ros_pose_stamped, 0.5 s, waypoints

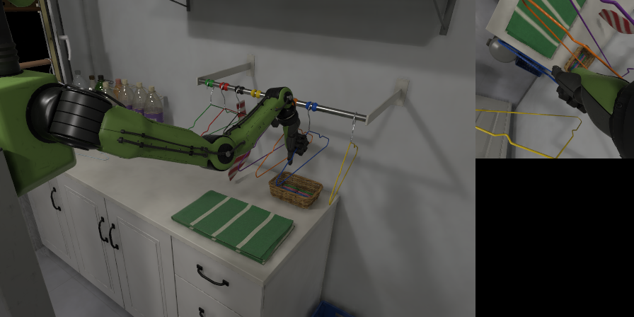R 622 -535 1219, 3 -86 -51, 44 47 -77, 0, tips 54 100 78, 23 46 56, 5 45 53, -13 42 46. Base. Camera -416 -718 1733, 82 35 -46, 40 -92 2
pose: {position: {x: 0.6223, y: -0.5350, z: 1.2189}, orientation: {x: 0.189, y: 0.847, z: -0.481, w: 0.123}}
gripper: {position: 0.0000}
thumb: {thumb_x: 0.0542, thumb_y: 0.0999, thumb_z: 0.0778}
index: {index_x: 0.0228, index_y: 0.0464, index_z: 0.0559}
middle: {middle_x: 0.0050, middle_y: 0.0448, middle_z: 0.0531}
ring: {ring_x: -0.0125, ring_y: 0.0421, ring_z: 0.0464}
base: {forward: 0.0000, left: 0.0000, turn_left: 0.000}

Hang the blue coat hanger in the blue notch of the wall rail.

pose: {position: {x: 0.6197, y: -0.5340, z: 1.2289}, orientation: {x: 0.176, y: 0.846, z: -0.488, w: 0.128}}
thumb: {thumb_x: 0.0636, thumb_y: 0.0957, thumb_z: 0.0800}
index: {index_x: 0.0228, index_y: 0.0734, index_z: 0.1027}
middle: {middle_x: 0.0050, middle_y: 0.0767, middle_z: 0.1086}
ring: {ring_x: -0.0122, ring_y: 0.0660, ring_z: 0.1016}
base: {forward: 0.0000, left: 0.0000, turn_left: -0.001}
